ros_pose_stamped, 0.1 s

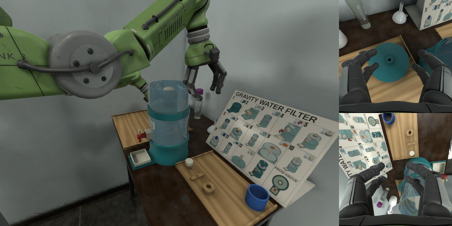R 551 -187 331, 24 -10 -96, -88 40 -26, 46, tips 18 -31 147, 18 31 146, -18 31 146, -18 -31 147. L 658 150 128, 51 -47 -72, -63 -78 6, 91, tips 19 58 147, 18 -49 147, -18 -49 147, -18 49 147. Base. Camera 160 -473 471, 58 70 -42, 77 -64 1
right_pose: {position: {x: 0.5513, y: -0.1865, z: 0.3312}, orientation: {x: -0.535, y: 0.834, z: -0.110, w: 0.075}}
right_gripper: {position: 0.0462}
right_thumb: {thumb_x: 0.0182, thumb_y: -0.0308, thumb_z: 0.1468}
right_index: {index_x: 0.0184, index_y: 0.0314, index_z: 0.1465}
right_middle: {middle_x: -0.0184, middle_y: 0.0308, middle_z: 0.1465}
right_ring: {ring_x: -0.0184, ring_y: -0.0315, ring_z: 0.1468}
left_pose: {position: {x: 0.6578, y: 0.1503, z: 0.1283}, orientation: {x: 0.879, y: -0.297, z: 0.342, w: 0.152}}
left_gripper: {position: 0.0906}
left_thumb: {thumb_x: 0.0185, thumb_y: 0.0578, thumb_z: 0.1470}
left_index: {index_x: 0.0184, index_y: -0.0488, index_z: 0.1466}
left_middle: {middle_x: -0.0184, middle_y: -0.0487, middle_z: 0.1467}
left_ring: {ring_x: -0.0184, ring_y: 0.0486, ring_z: 0.1466}
base: {forward: 0.0000, left: 0.0000, turn_left: 0.000}

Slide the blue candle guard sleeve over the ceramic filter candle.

right_pose: {position: {x: 0.5568, y: -0.2198, z: 0.3037}, orientation: {x: -0.597, y: 0.787, z: -0.137, w: 0.071}}
right_gripper: {position: 0.0459}
right_index: {index_x: 0.0184, index_y: 0.0311, index_z: 0.1463}
right_middle: {middle_x: -0.0184, middle_y: 0.0307, middle_z: 0.1465}
right_ring: {ring_x: -0.0184, ring_y: -0.0314, ring_z: 0.1469}
left_pose: {position: {x: 0.6743, y: 0.1487, z: 0.1126}, orientation: {x: 0.907, y: -0.257, z: 0.316, w: 0.102}}
left_gripper: {position: 0.0720}
left_thumb: {thumb_x: 0.0185, thumb_y: 0.0488, thumb_z: 0.1470}
left_index: {index_x: 0.0184, index_y: -0.0368, index_z: 0.1466}
left_middle: {middle_x: -0.0184, middle_y: -0.0367, middle_z: 0.1467}
left_ring: {ring_x: -0.0184, ring_y: 0.0366, ring_z: 0.1466}
base: {forward: 0.0001, left: -0.0002, turn_left: 0.000}
